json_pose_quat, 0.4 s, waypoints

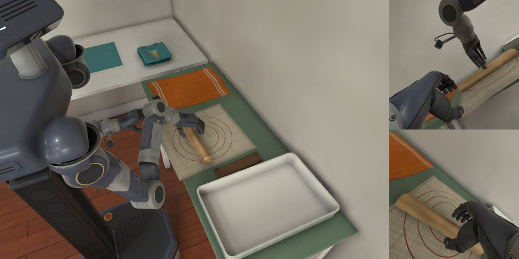R 444 75 857, 10 0 -100, 99 3 10, 53, tips 15 13 124, 21 81 125, 4 81 125, -13 81 122, -28 83 109. L 291 196 847, 74 0 -67, -67 -1 -74, 46, tips 15 -17 124, 21 -77 126, 4 -77 125, -12 -78 122, -27 -80 109. Base. Camera 221 -670 1681, 21 66 -72, 93 -36 -6
{"right": {"position": [0.444, 0.075, 0.857], "rotation": [0.035, 0.697, 0.716, 0.034], "gripper": 0.053, "thumb": [0.015, 0.013, 0.124], "index": [0.021, 0.081, 0.125], "middle": [0.004, 0.081, 0.125], "ring": [-0.013, 0.081, 0.122], "little": [-0.028, 0.083, 0.109]}, "left": {"position": [0.291, 0.196, 0.847], "rotation": [0.287, -0.651, 0.641, -0.288], "gripper": 0.046, "thumb": [0.015, -0.017, 0.124], "index": [0.021, -0.077, 0.126], "middle": [0.004, -0.077, 0.125], "ring": [-0.012, -0.078, 0.122], "little": [-0.027, -0.080, 0.109]}, "base": [0.000, 0.000, 0.000]}

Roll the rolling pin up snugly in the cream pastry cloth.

{"right": {"position": [0.384, 0.028, 0.857], "rotation": [0.122, 0.690, 0.702, 0.125], "index": [0.021, 0.080, 0.125], "middle": [0.004, 0.080, 0.125], "little": [-0.027, 0.083, 0.109]}, "left": {"position": [0.290, 0.196, 0.848], "thumb": [0.015, -0.016, 0.124], "middle": [0.004, -0.077, 0.126]}}
